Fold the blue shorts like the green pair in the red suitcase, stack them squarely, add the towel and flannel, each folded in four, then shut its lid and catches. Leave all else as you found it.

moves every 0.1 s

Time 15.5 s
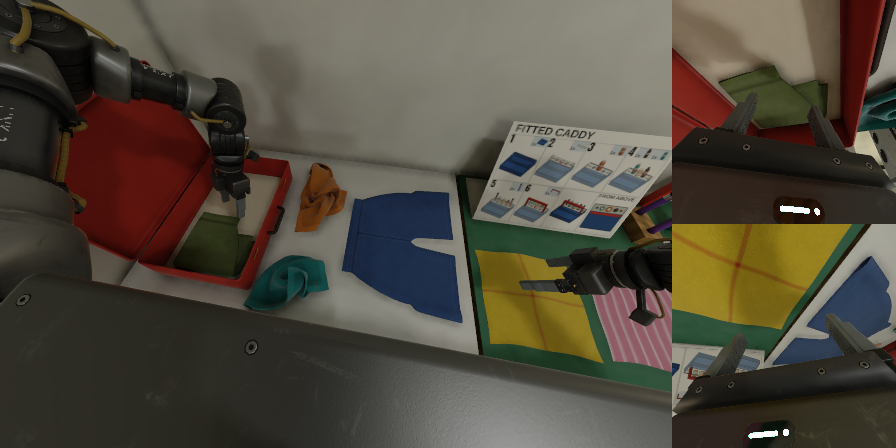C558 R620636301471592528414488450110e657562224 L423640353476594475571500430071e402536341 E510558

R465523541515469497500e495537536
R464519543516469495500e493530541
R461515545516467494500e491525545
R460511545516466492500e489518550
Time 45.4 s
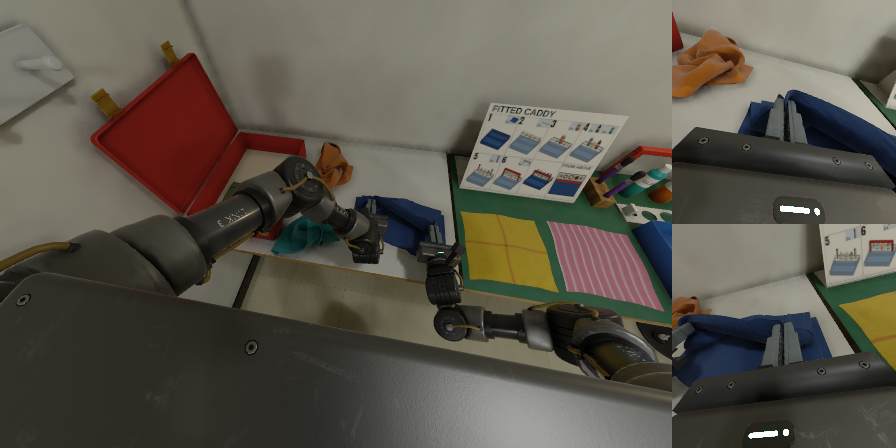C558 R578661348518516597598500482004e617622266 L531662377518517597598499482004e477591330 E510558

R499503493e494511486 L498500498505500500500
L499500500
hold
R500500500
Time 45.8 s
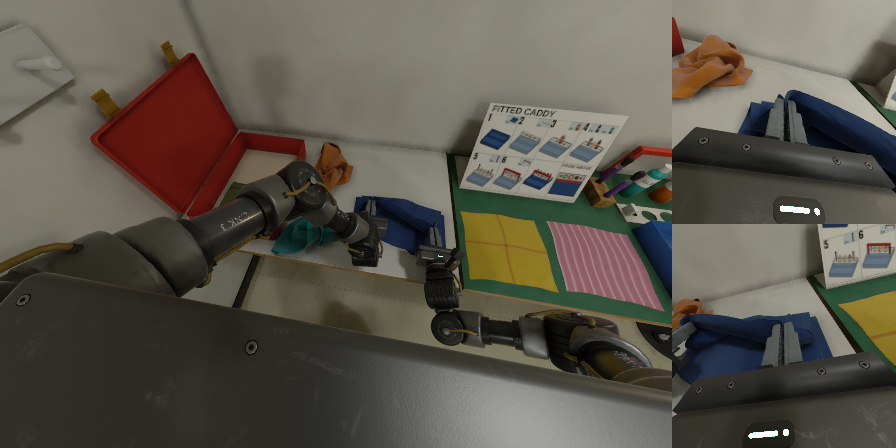C558 R578661347518514597598500482004e615625262 L531662376518514597598500481004e478592329 E510558

hold
R500500498 L499499499
R500500494 L498499495
R500501490e500505489 L496500492
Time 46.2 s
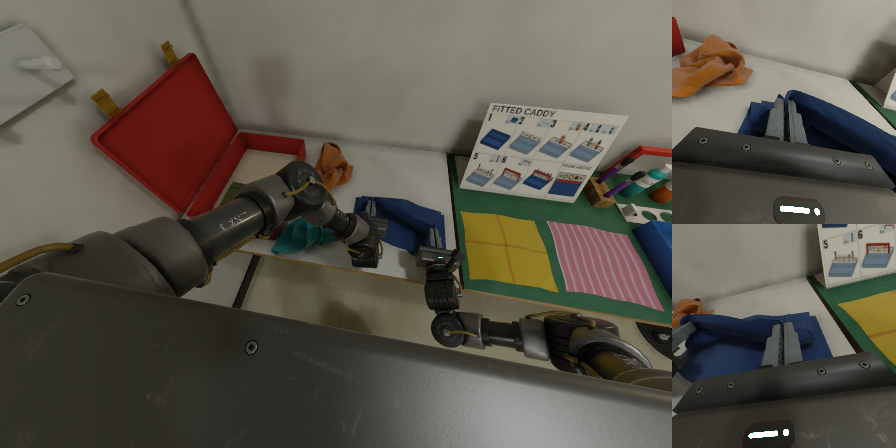C558 R578661346518514597598500482004e616625261 L530662375518514597598500481004e478592329 E510558

R499502487e501506485 L495502489499499500500
R499503484498500500540e501505484 L494503487498499500540
R499503482496500501540e503504481 L493503483496499501540
R499504479495501501540e503505477 L492503481495500501540
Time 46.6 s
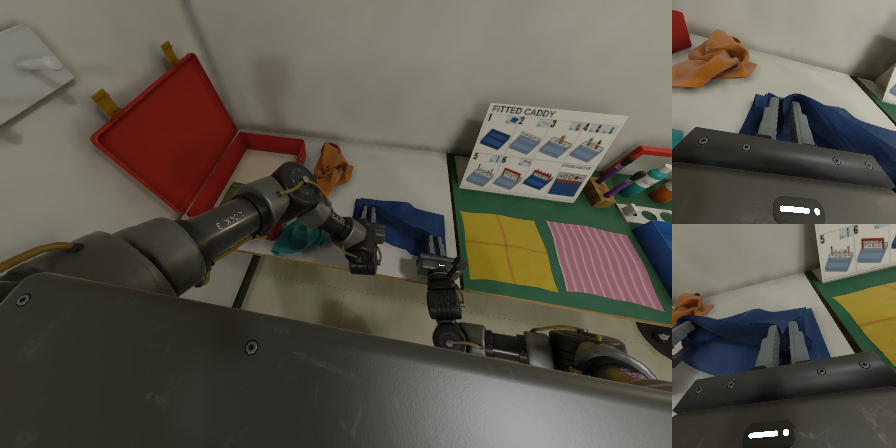C558 R577663339518518597598500482022e616627255 L528663369518518597598500482024e475594330 E510558

R497502477494500501540e504505475 L493502478494500501540
R497500476493500501531e504503474 L493501478493500501529
R498498478493500502500e505502474 L494498479493500501500
R498496481493500502500e504502477 L495496482493500501500
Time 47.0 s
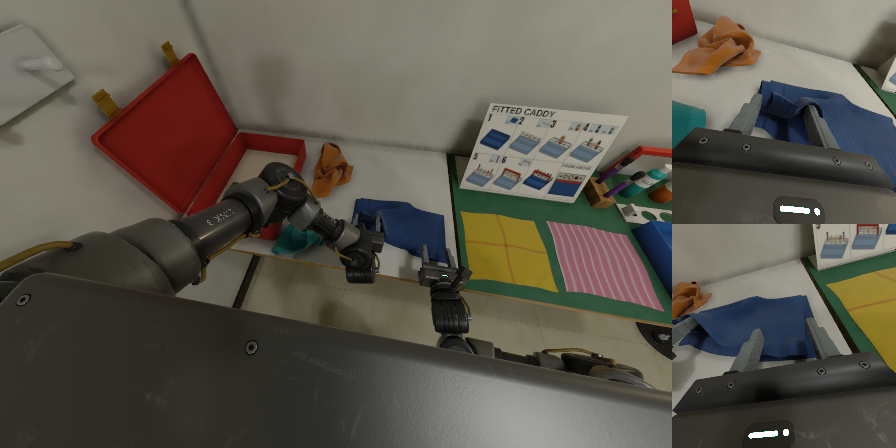C558 R577663330518527595598500482060e618629245 L525663360518527595598500481060e468596332 E510558

R499494487493500501500e504501483 L497494487493500501500
R499493492494500501500e502500490 L498493493493500501500
R499495497496500501500e501499495 L499495497
hold
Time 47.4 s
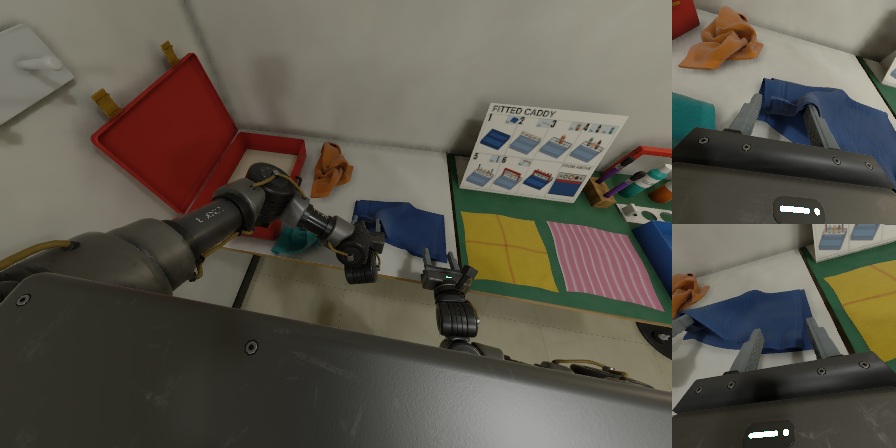C558 R576661327517534592598500482060e619629239 L525661357517534592598500482060e461598333 E510558

R500500500
hold
hold
L498500495498500501500
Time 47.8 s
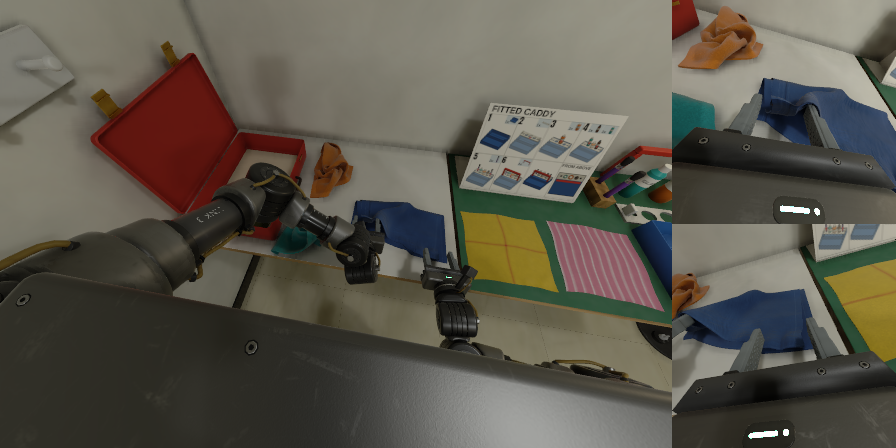C558 R576661327517534592598500482060e619629239 L525661357517534592598500482060e461598333 E510558

L495500487495500501500
L493498481492500501500
L493495482489500502500
L493492486487500503500
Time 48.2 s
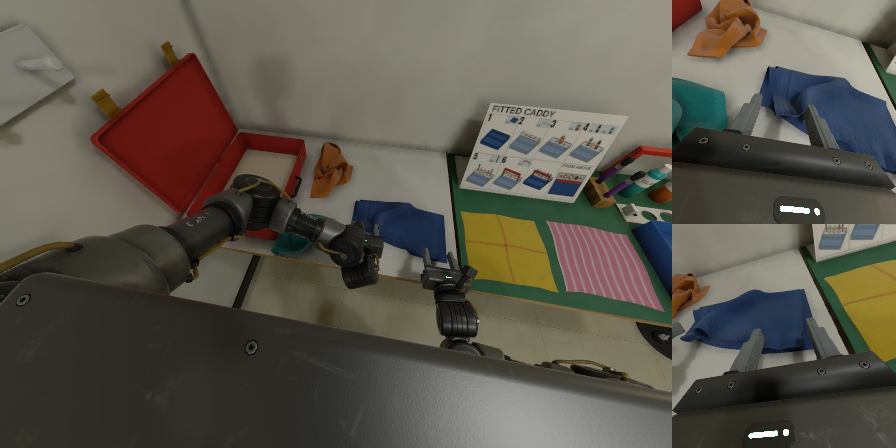C558 R576661327517534592598500482060e619629239 L522660350516547587598500482060e453604332 E510558

L494489491486500502500
L495485495486500502500
L496484497486500502500
L495484499486500502500
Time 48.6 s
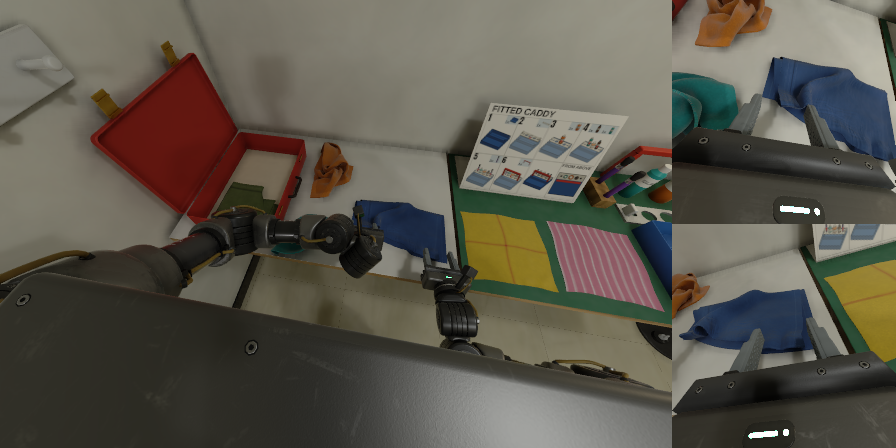C558 R576661327517534592598500482060e619629239 L520654348514564576598500482060e441619322 E510558

L494485502487500502500
L493486507487500503500
L493488512486500503500
L494490512488500502500
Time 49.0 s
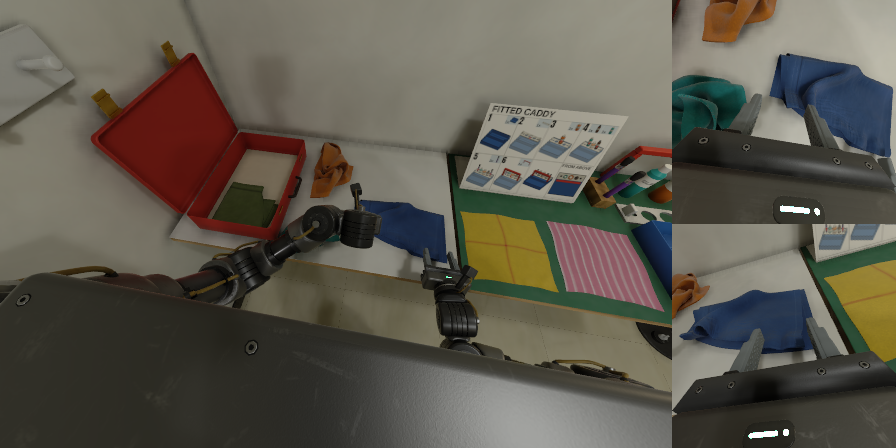C558 R576661327517534592598500482060e619629239 L517649352511578561598500482060e444634302 E510558

L495493510491500501500
L497495506495500501500
hold
hold
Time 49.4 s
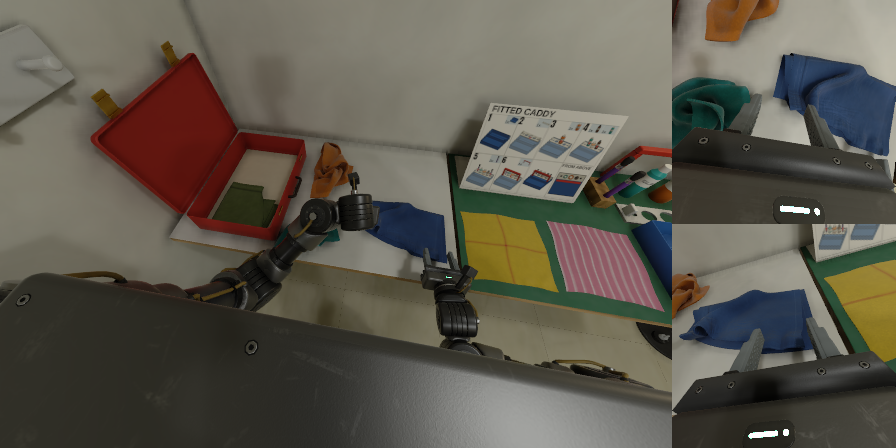C558 R576661327517534592598500482060e619629239 L516647354510582556598500482060e450637295 E510558

hold
hold
L501501499500497497500
L501502499500494495497
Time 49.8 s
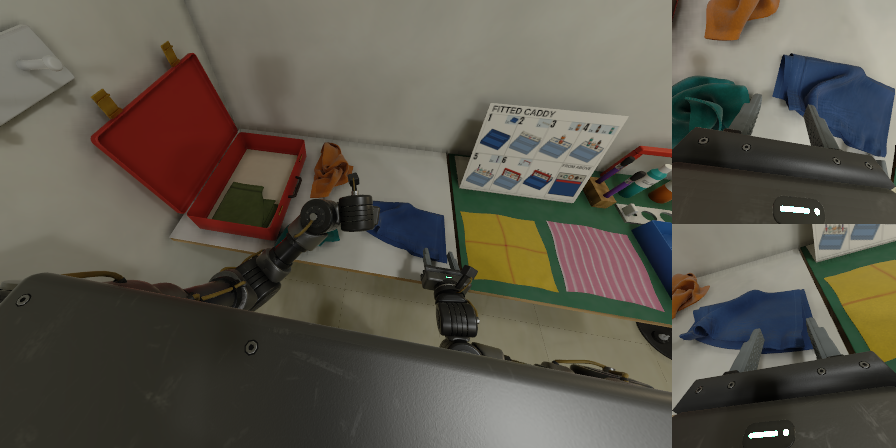C558 R576661327517534592598500482060e619629239 L516647354511582556599499483060e450637295 E510558

L501503498500490492500
L501503497500488491500
L502504496500487490497
L503504497500487489495
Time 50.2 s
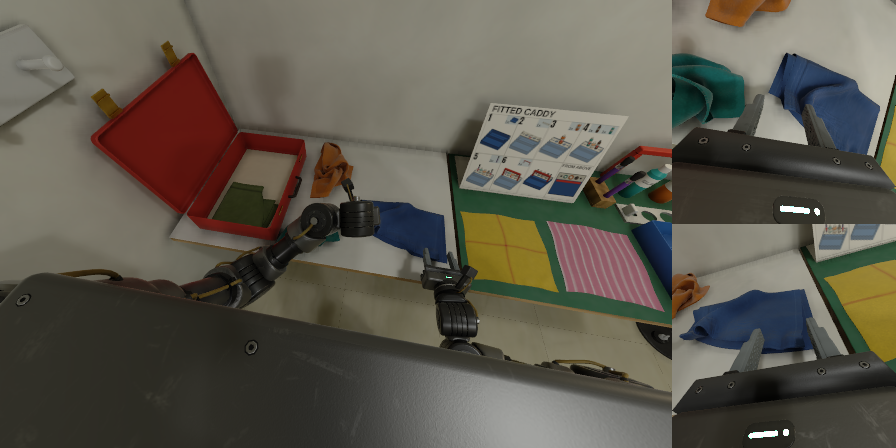C558 R576661327517534592598500482060e619629239 L517649352511580559599485501052e446636298 E510558

L502504497500486489500
L502504497500486489500
L502505497500487490500
L503505498499487490495
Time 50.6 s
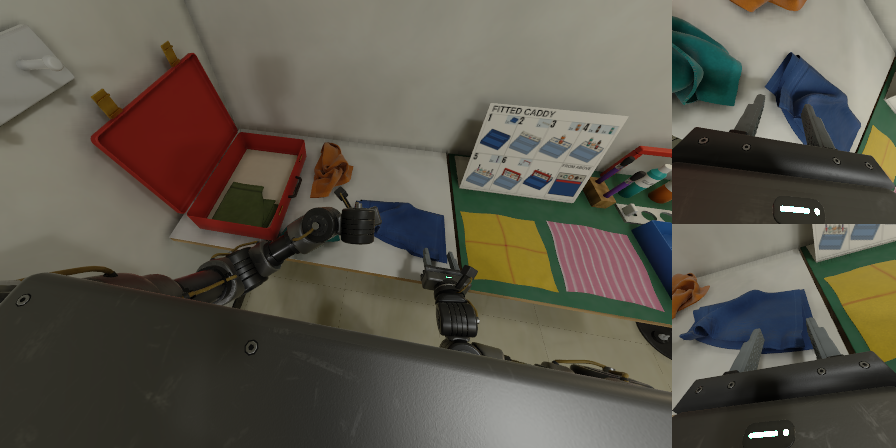C558 R576661327517534592598500482060e619629239 L518651351512578561594471520047e442634302 E510558

L503505498499487490500
L503505499500487489500
L503505499500486489500
L502506499500486489497
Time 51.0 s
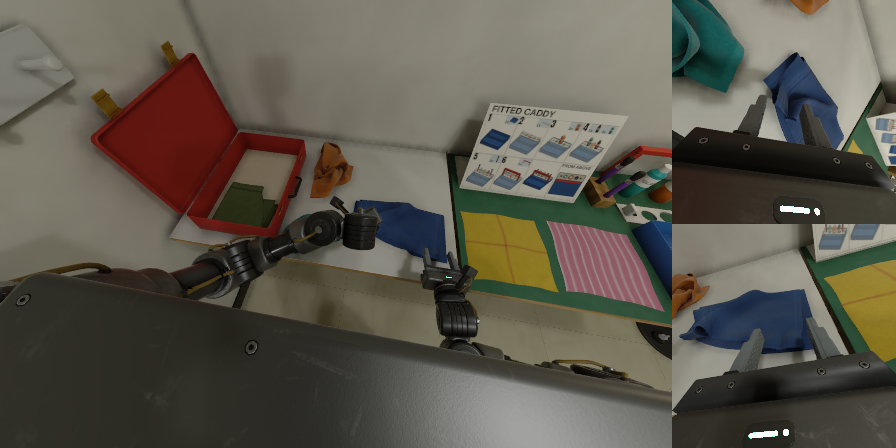C558 R576661327517534592598500482060e619629239 L519653351512577563582457537044e440632306 E510558

L503506499500487489500
L503506500500488489500
L504506500499488488500
L504506500499487488497
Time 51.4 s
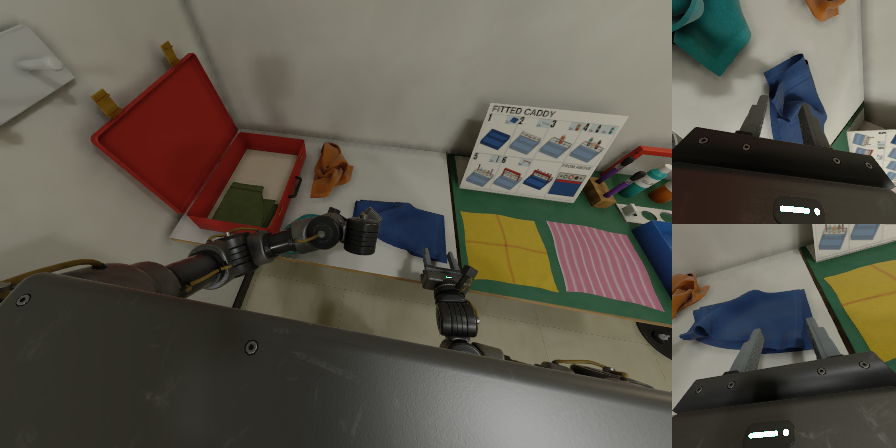C558 R576661327517534592598500482060e619629239 L520655351513575564567445551041e438628311 E510558

L504507499500487488500
L503507499500488489500
L503507500500488489500
L504507500499488488497
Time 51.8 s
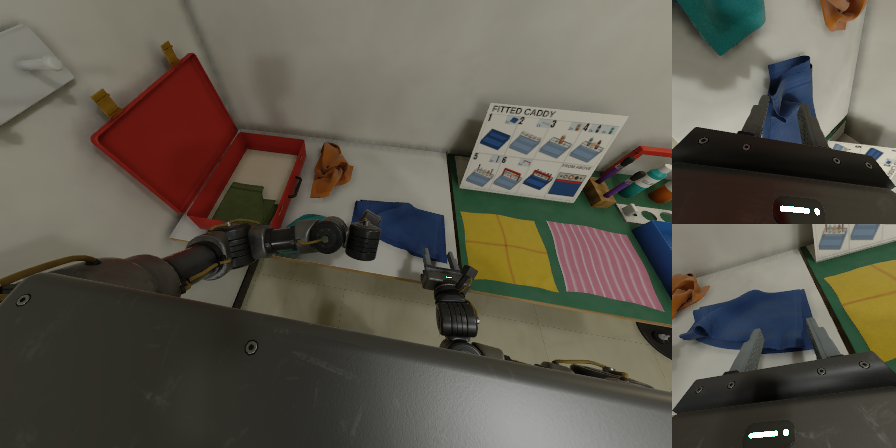C558 R576661327517534592598500482060e619629239 L522658351513573567547436561038e438625315 E510558

L504508500499487488500
L504508500500488488500
L504508499500488488500
L503507500500488489500
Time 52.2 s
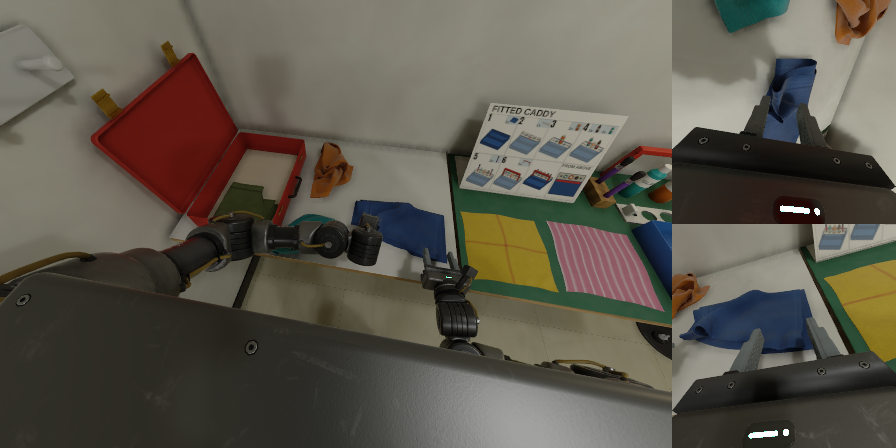C558 R576661327517534592598500482060e619629239 L523662351513571569524430568038e438621319 E510558

L503506500499490491500
L503505500499493494497
L501503500500497497497
L500500499500499499497
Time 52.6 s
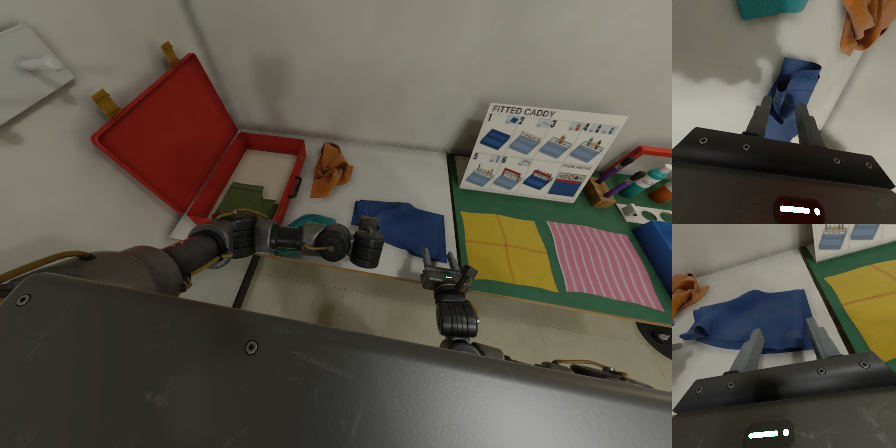C558 R576661327517534592598500482060e619629239 L524663351513571570513429569035e440620321 E510558

L500499500
hold
hold
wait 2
L500503502
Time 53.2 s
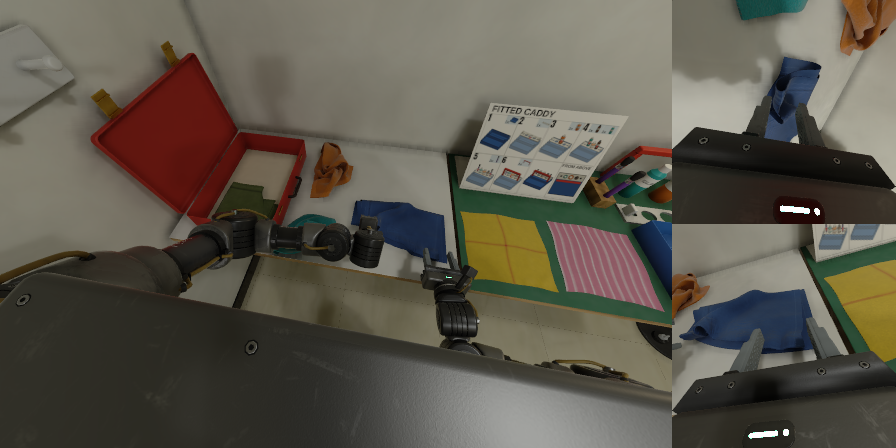C558 R576661327517534592598500482060e619629239 L524663351513571569513430570035e440620321 E510558

L501506505
L502509509
L502511511
L502512511
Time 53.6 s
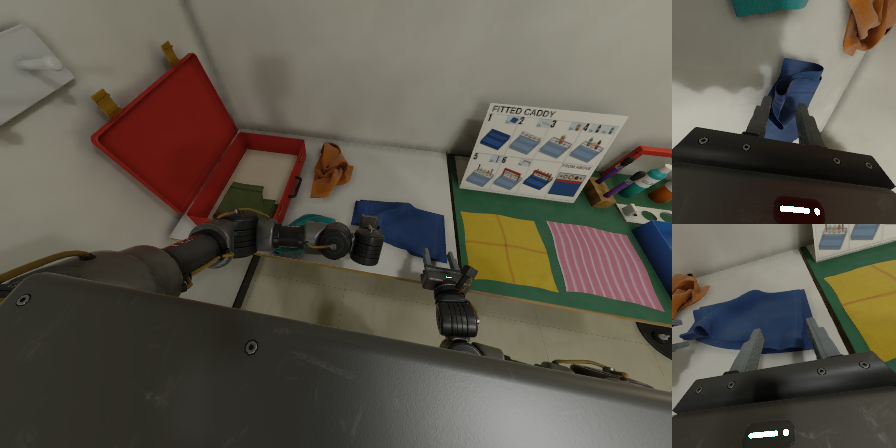C558 R576661327517534592598500482060e619629239 L525667354513571569513430570035e441619321 E510558

L501512511
L501510509
L501507506
hold
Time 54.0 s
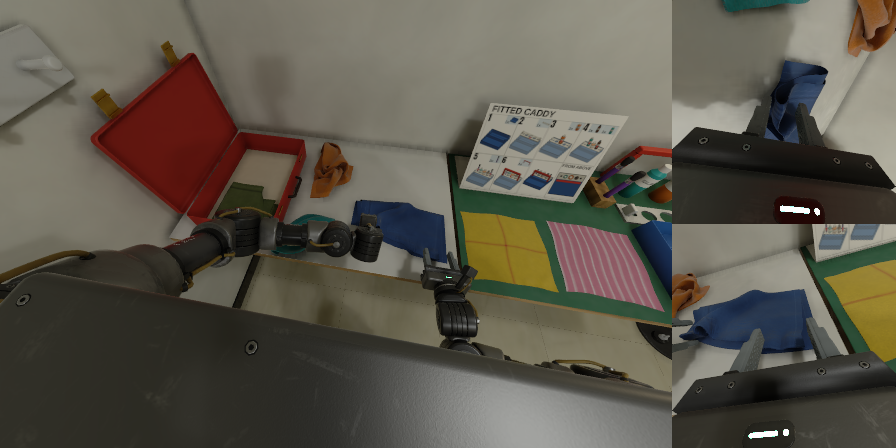C558 R576661327517534592598500482060e619629239 L525670357513571569513429570035e442619321 E510558

L500501501
hold
L499500500500500500465
hold
L500500500
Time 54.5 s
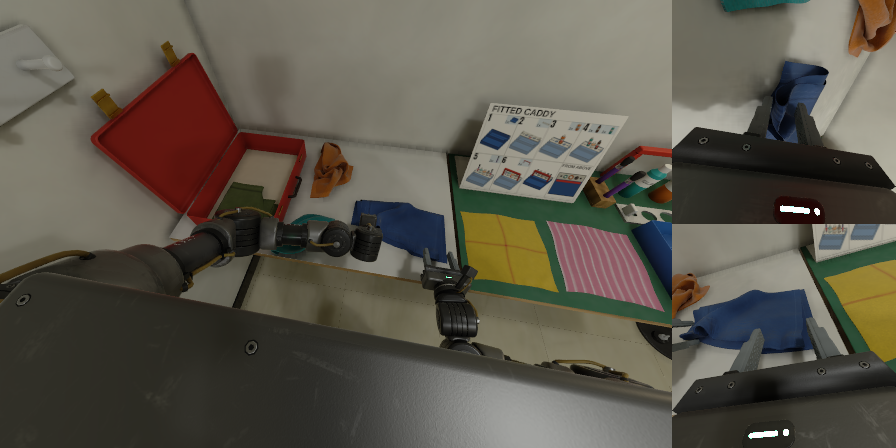C558 R576661327517534592598500482060e619629239 L525671358513571569513430570025e442619321 E510558

hold
hold
hold
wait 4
L498495502
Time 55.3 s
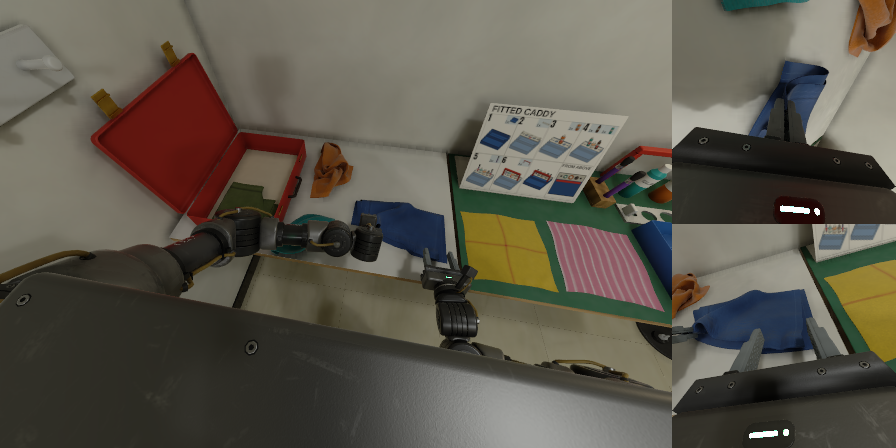C558 R576661327517534592598500482060e619629239 L525671358513571569513430570003e442619321 E510558

L497490505
L494486509
L493485511
L491488514
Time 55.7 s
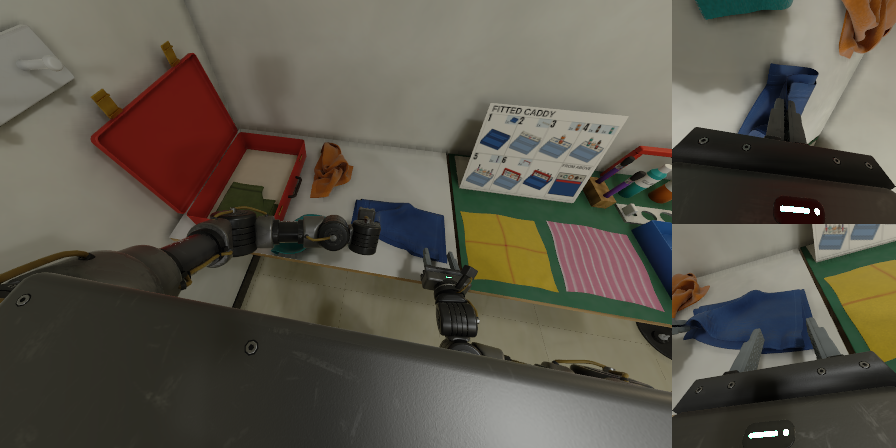C558 R576661327517534592598500482060e619629239 L524666361513571569513430570003e439619321 E510558

L489492516
L487495519
L486496519
L488499514501500500500
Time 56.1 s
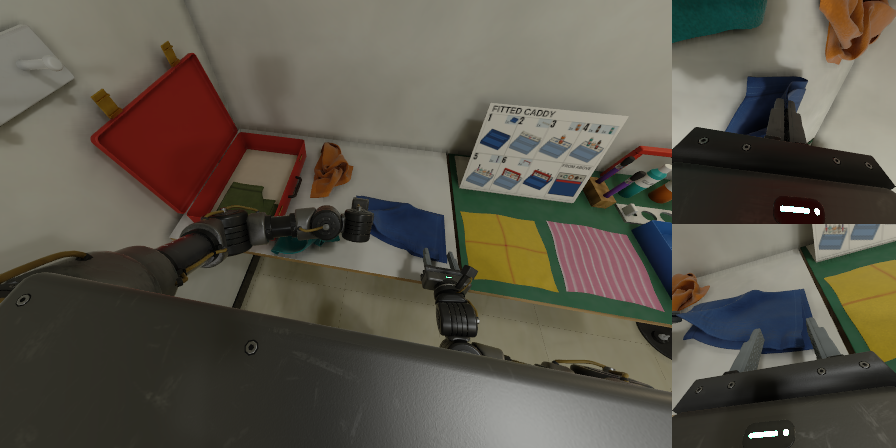C558 R576661327517534592598500482060e619629239 L519664368513571569513430570003e435619321 E510558

L491502507502500499500
L496509499503500499500
L497514494503500500500
L497516491503500500500
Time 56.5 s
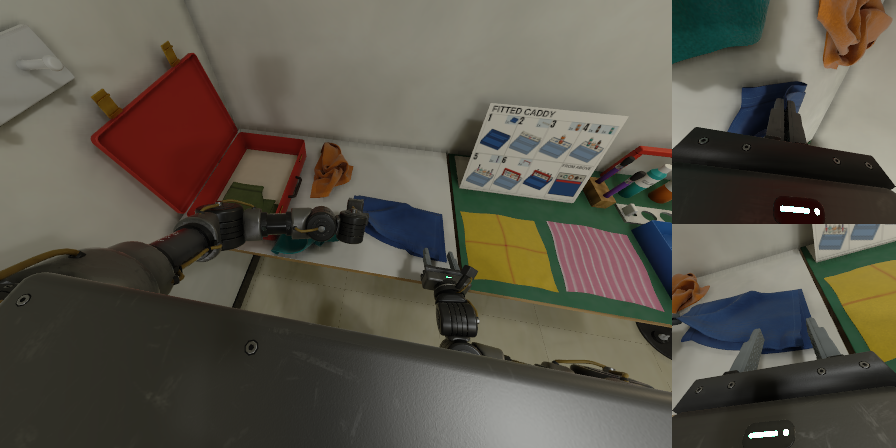C558 R576661327517534592598500482060e619629239 L516667369513568572513427567003e433616325 E510558

L497513492
L498508494
hold
hold
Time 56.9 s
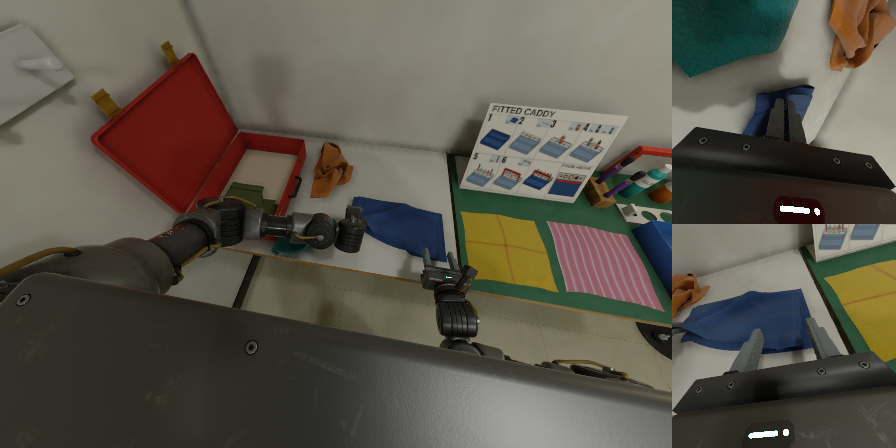C558 R576661327517534592598500482060e619629239 L515670366514567573512426566003e433614326 E510558

hold
L500500500500500500527
hold
hold
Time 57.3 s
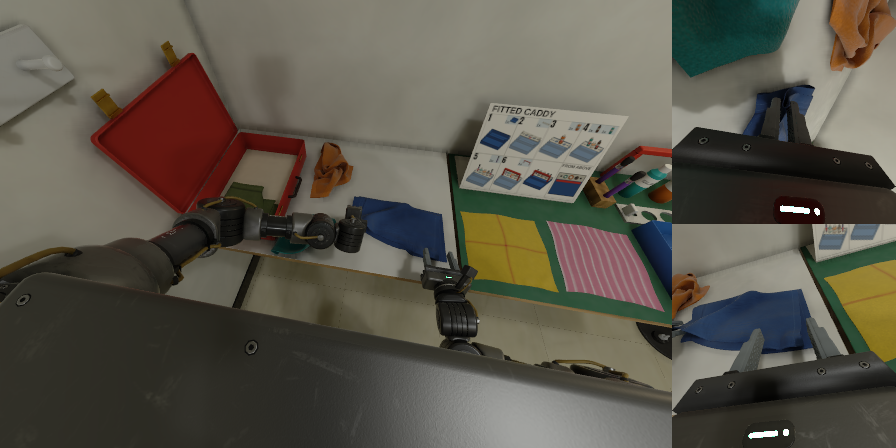C558 R576661327517534592598500482060e619629239 L516670366514567573512426566019e433614326 E510558

hold
hold
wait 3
L500498499
L498493491
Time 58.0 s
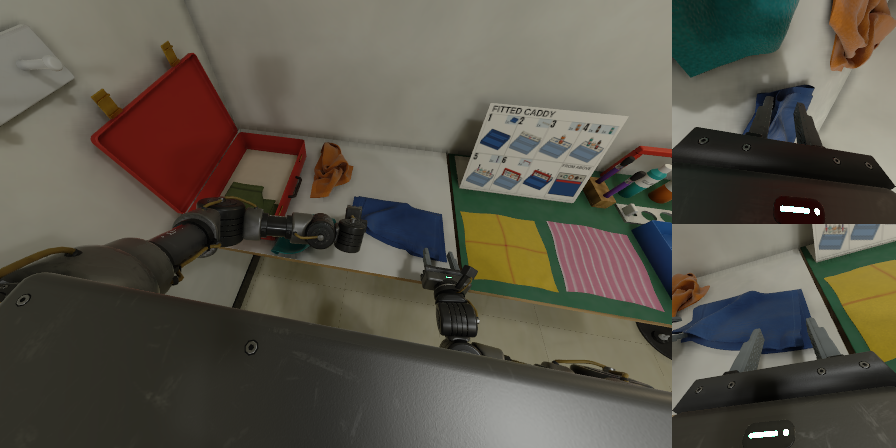C558 R576661327517534592598500482060e619629239 L516670366514567573512426566030e433614326 E510558

L496487483498500500505
L494481480496503499500
L491477483494507498500
L486478488495510496500
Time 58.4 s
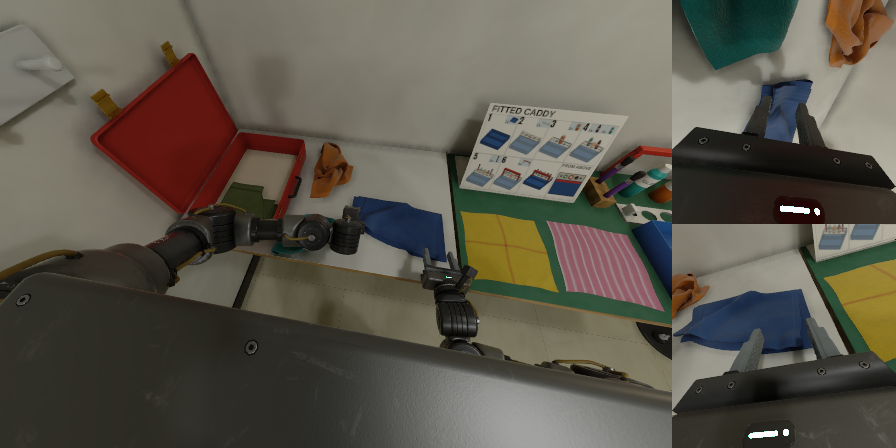C558 R576661327517534592598500482060e619629239 L514664360516570570514428569035e426619321 E510558

L483481493495511495500
L483483497496511495500
L483486498497510496500
L485488499498508497500e516533449
